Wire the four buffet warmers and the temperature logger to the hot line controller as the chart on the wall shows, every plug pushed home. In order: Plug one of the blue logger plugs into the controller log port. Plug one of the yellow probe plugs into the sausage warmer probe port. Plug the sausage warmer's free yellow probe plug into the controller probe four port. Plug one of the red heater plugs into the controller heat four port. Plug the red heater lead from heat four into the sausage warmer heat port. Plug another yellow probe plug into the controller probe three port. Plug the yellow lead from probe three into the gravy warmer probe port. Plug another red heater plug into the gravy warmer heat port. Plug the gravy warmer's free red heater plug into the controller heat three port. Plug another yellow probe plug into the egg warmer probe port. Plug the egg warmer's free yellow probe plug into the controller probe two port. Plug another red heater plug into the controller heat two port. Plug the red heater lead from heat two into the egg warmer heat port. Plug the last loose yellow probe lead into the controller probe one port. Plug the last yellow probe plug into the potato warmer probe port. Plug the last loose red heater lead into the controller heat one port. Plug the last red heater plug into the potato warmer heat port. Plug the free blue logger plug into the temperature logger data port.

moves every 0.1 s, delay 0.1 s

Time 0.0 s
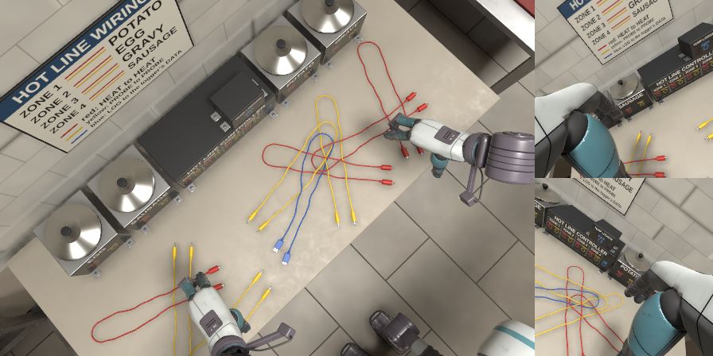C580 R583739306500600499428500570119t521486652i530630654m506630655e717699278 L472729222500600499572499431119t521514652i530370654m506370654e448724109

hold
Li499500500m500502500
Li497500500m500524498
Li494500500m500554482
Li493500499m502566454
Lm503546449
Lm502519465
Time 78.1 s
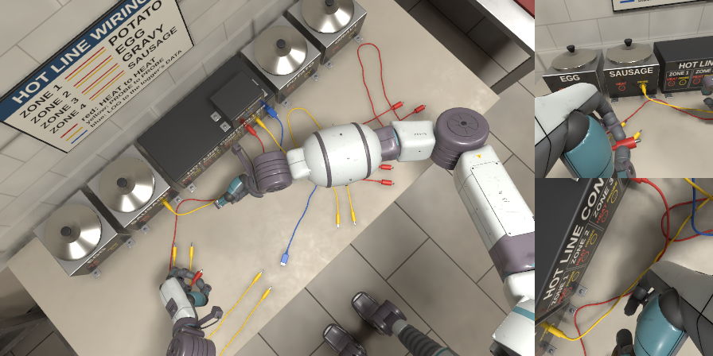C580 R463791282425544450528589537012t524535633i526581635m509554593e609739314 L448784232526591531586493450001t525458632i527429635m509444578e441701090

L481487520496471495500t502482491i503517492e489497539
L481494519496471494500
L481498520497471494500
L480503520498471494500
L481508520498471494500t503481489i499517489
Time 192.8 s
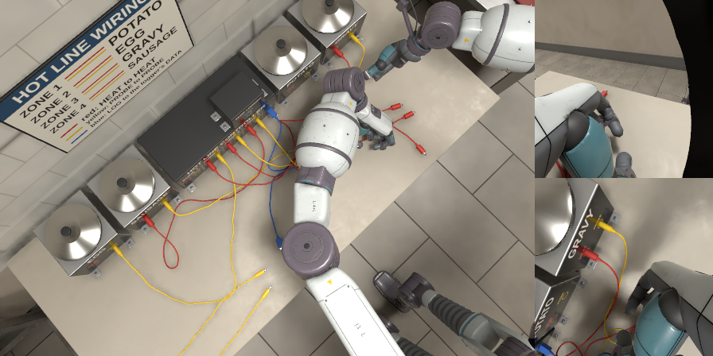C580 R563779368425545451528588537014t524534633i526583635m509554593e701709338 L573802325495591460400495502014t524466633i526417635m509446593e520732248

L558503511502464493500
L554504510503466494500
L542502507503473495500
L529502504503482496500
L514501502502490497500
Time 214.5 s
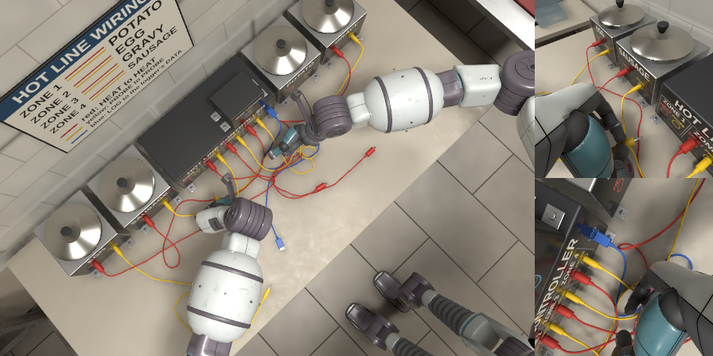C580 R499791316426545451529588537014t524534633i526583635m509554593e645728343 L463789284507589545582469548000t525454632i527430635m509444578e463713160

L485537526501483497500
L486525520501490499500
L489514514501496500500
L492505507
hold
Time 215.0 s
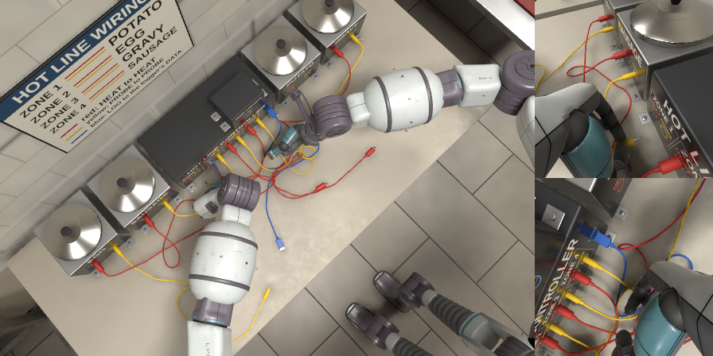C580 R499791316426545451529588537014t524534633i526583635m509554593e645728344 L456803294501589546569466564000t525454632i527430635m509444578e468722176

Lt503486493i503512493
Lt502490495i502508496m500499499
Lt502492496i501507497
hold
L499501502499501499500
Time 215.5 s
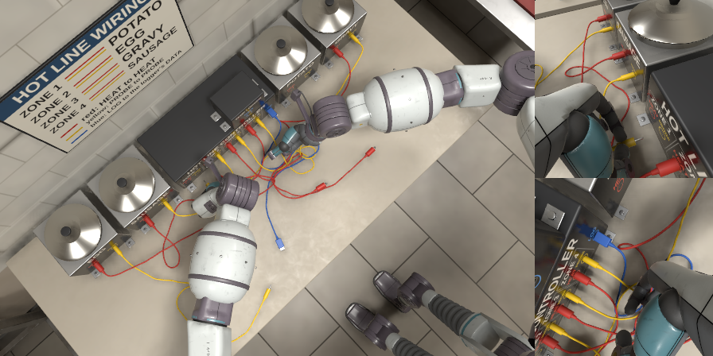C580 R499791316426545451529588537014t524534633i526583635m509554593e645728343 L456803295501588547569466564000t525455633i528430636m509444578e468723176

L497502505498502498500
L493502509497503497500
L490503512496503496500
L489502512496502497500
L490501512
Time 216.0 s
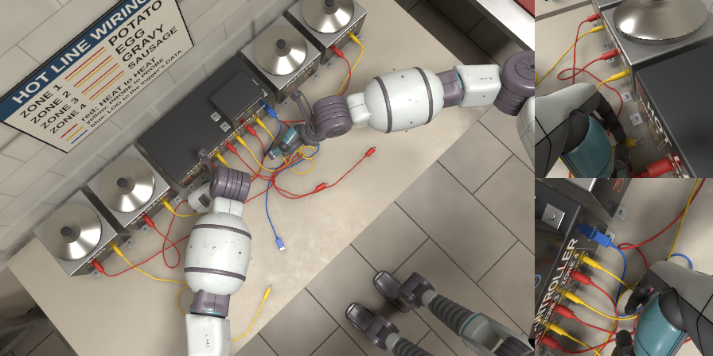C580 R499791316426545451529588537014t524534633i526583635m509554593e645728343 L453804298507590542570466563000t525455633i528430636m509443577e469722180

L491500509t502491495i501507496m500501501
L493499507500499501500
L495499506501498501500
L495499507501497500500t502489495i502510495
L495501506500497500500t502488494i502512494
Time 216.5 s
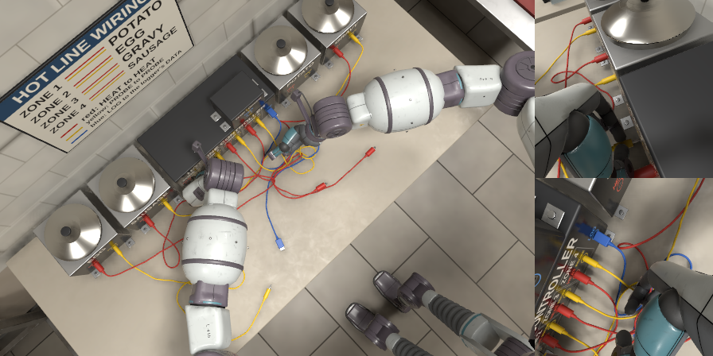C580 R499791315426545451529588538014t524534633i526583635m509554593e645728343 L450804302506591542569466564000t524454632i527429636m509444578e470722185

L496500505500498500500t503486493i502513493
L497500504t504484491i503515491
L497499503500499500500t505482490i504517490
hold
hold
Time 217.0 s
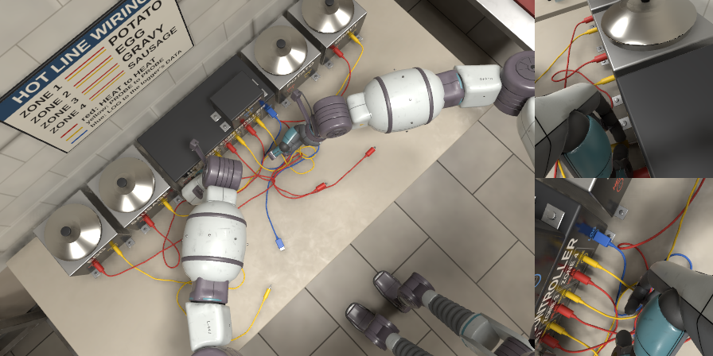C580 R499791315426545451529588538014t524534633i526583635m509554593e645728344 L449804303505591541567466566000t523454632i527429636m509444578e471722187

hold
hold
L499500501
L502501498
L507501494
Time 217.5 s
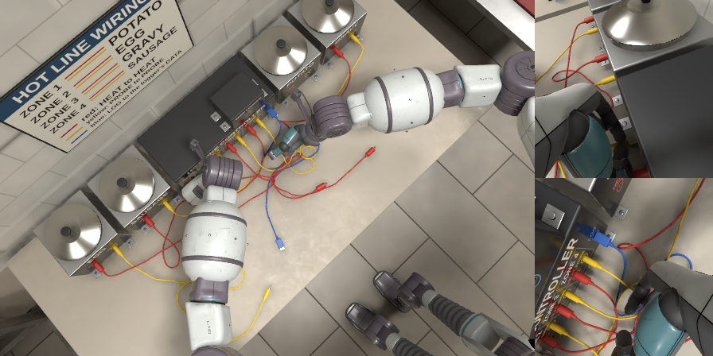C580 R499791316426545451529588537014t524534633i526583635m509554593e645728343 L449804303505591542567466566000t524454633i527430636m509444578e471722187

L511501489t504483490i503515491
L513499487t503487493i502511494m500499499
L513499486t503491495i502507496
L511500490
L507501493i501507497
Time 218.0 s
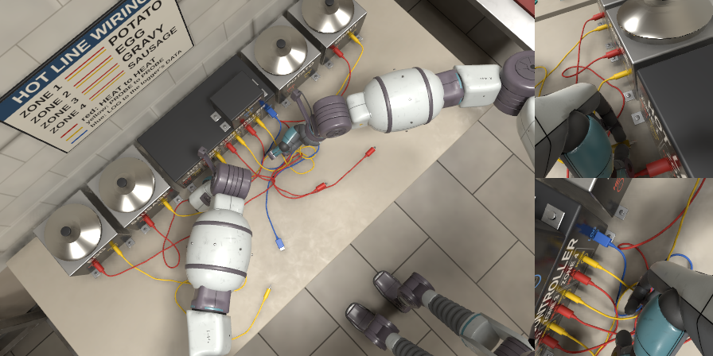C580 R499791316426545451529588537014t524534633i526583635m509554593e645728343 L455804296505591542567466566000t525455633i528430635m509444578e469722181

Lt502491495m500500501
hold
hold
hold
L505495495499500502500
L512489489498500505500
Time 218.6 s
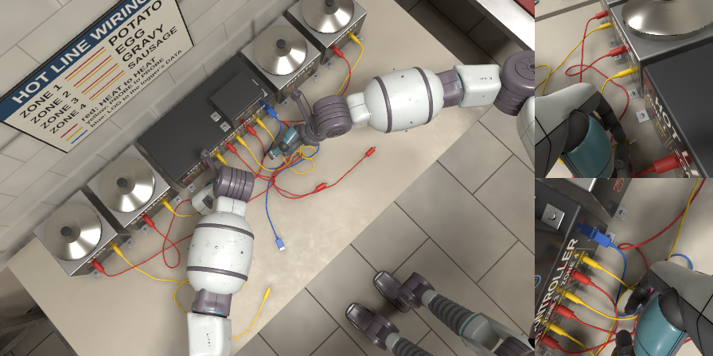C580 R499791316426545451529588537014t524534633i526583635m509554593e645728343 L456804296505591541567466566000t525455633i527430636m509443578e469723180

L524485479496499510500
L534486470493498514500t502489494i502509496
L542496464492498517500t502488493i502510495m500501500e499496502
L543509463491499518500t502486492i502512494e500489513
L538523467492500516500t502484491i502514492e502482525
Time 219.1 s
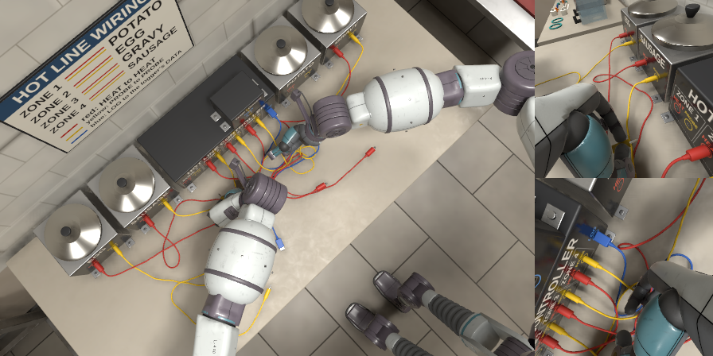C580 R499791316426545451529588537014t524534633i526583635m509554593e645728343 L468798284487593535571484569000t525454633i527430636m509444578e467720178

L529528474493500513500t503482490i503515492e504478533
L519528483495499508500t503482489i503516491e506483532
L510523491497499504500t502486492i502512493e506489525
L503516497t500495498i499505498e504495515
L500512498t500501500i497500500
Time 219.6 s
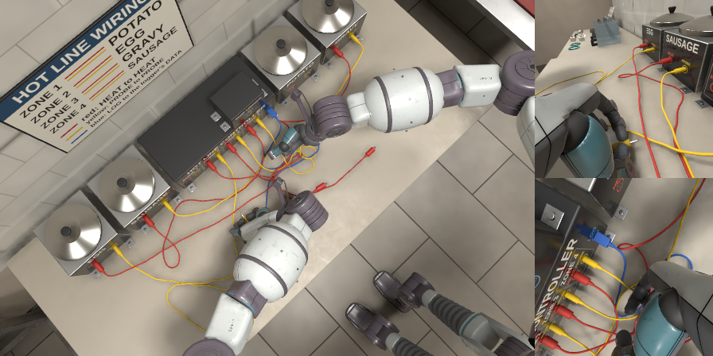C580 R499791316426545451529588537014t524534633i526583635m509554593e645728343 L481810272468591527572504570000t525454633i530430636m509444578e469712190

L500507499i500499500
L500503500t501501500
Lt500501500i499498500
Lt500504500i499496500
Lt499509501i499492500m500501504
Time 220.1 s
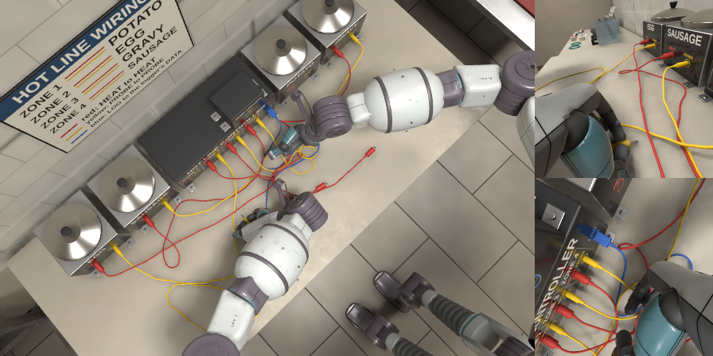C580 R499791316426545451529588537014t524534633i526583635m509554593e645728343 L481814271468591526571505570000t525456633i527428636m509444578e470712192

Lt499512502i499491499m500500507
Lt498512502i499494500m500499508
Lt499509501i500498500m500500508
Lt498507501m500501506
Lt498504501m500501505
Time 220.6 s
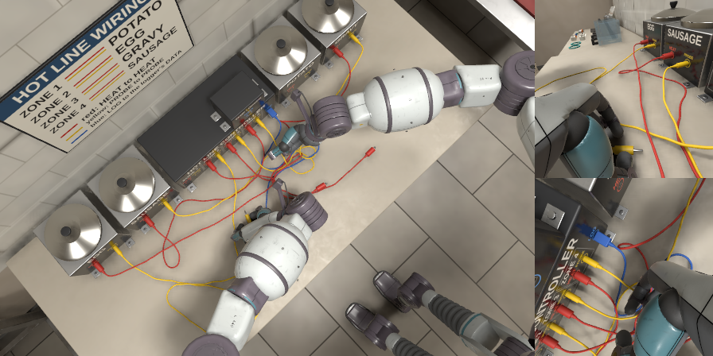C580 R499791316426545451529588537014t524534633i526583635m509554593e645728343 L481813271469591526571505570015t525467633i526418636m509445588e470712192

Lt498503501
Lt499502501
Lt499501501
Lt499500500
Lt498500500
L500501500t498499500
hold
L501497499
L501490499t499499500
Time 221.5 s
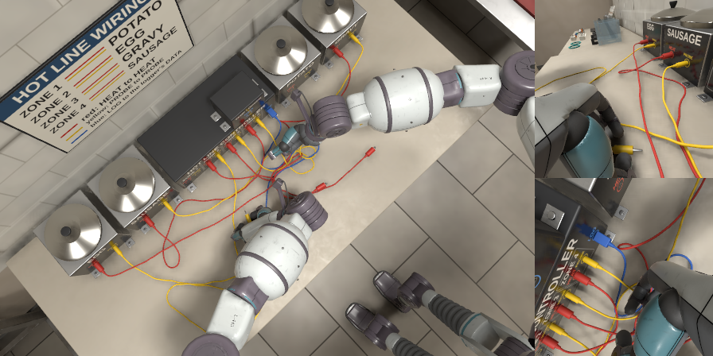C580 R499791316426545451529588537014t524534633i526583635m509554593e645728344 L481813271469591526571504570014t524467632i526419636m509446592e470712192

L504483498t500498500
L511478494499500501500t501498501
L516481491e499488501
L516488491e500485507
L512496493e501485510
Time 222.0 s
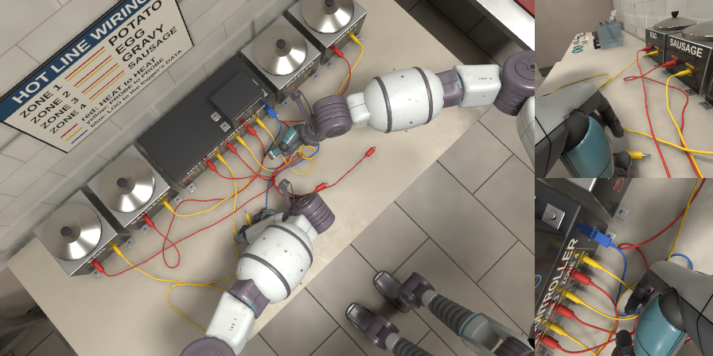C580 R499791316426545451529588537014t524534633i526583635m509554593e645728343 L485805269468591526572506570012t524465633i526419636m509446592e469708191

hold
hold
hold
L500500500
L499500501500502500500
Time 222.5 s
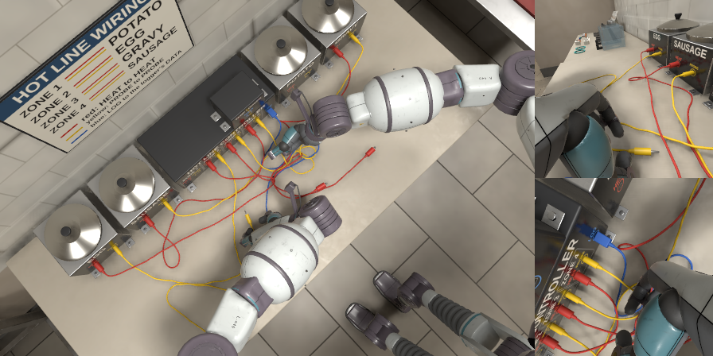C580 R499791316426545451529588537014t524534633i526583635m509554593e645728344 L488804267468591525571506570012t524465634i526419636m509446592e469704194

L497502502500505500500
L494504504500511500500
L490506506500518500500
L488509507500521500500
L489513507500520499500
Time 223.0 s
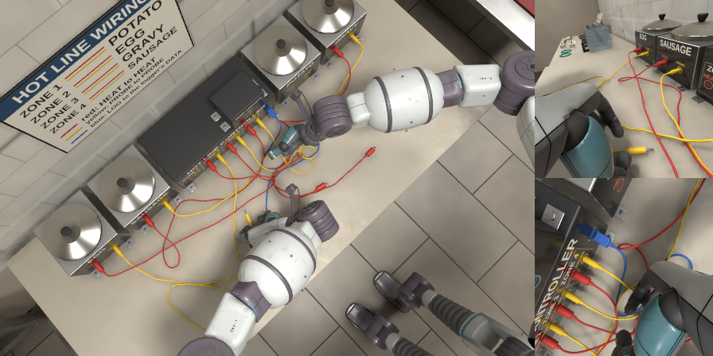C580 R499791316426545451529588537014t524534633i526583635m509554593e645729344 L485806269472591529581506559012t524465634i526419636m509446592e468702191

L491515505501515499500t500498500i500504500
L495517503501508500500t500496500i500505500
L498517501501503500500i500505500
L500513500
L500508499i500502500
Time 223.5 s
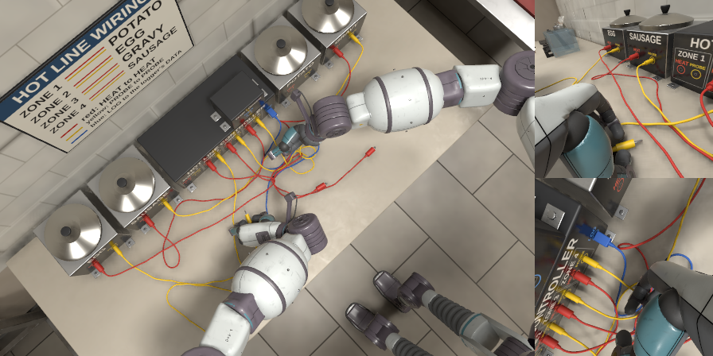C580 R499791316426545451529588537014t524534633i526583635m509554593e645729344 L482813272479591535591505540006t524461633i526423636m509446592e467702188

Lt499500501
Lt499500502
L498506500499500500500t499501501i501502499
Lt499496499i501507497m500500497
Lt500492497i502510495m500501496
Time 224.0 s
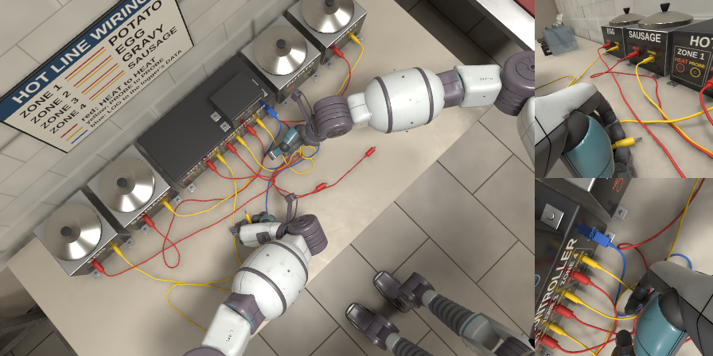C580 R500791316426545451529588537014t524534633i526583635m509554593e645729344 L483814272480591536592505540003t526459632i527425635m509446592e467702187

Li502509496m500500496
L499505499t500488496i502512494m500500496
Lt500486495i502514493m500500496
Lt500485495i503515493m500500496
Lt500485494i503515492m500500496
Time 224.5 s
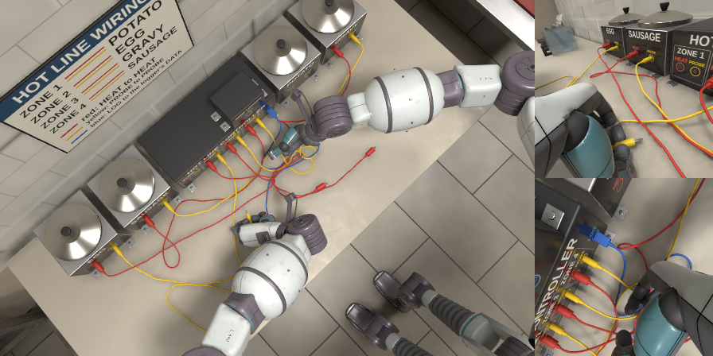C580 R499791316426545451529588537014t524534633i526583635m509554593e645729344 L482814272480591535592505540000t526456631i527431634m509446586e467703188

L499505499m500500496
Lt500484493i503516491m500500496
L499503499
L499501499m500499498
L499496500
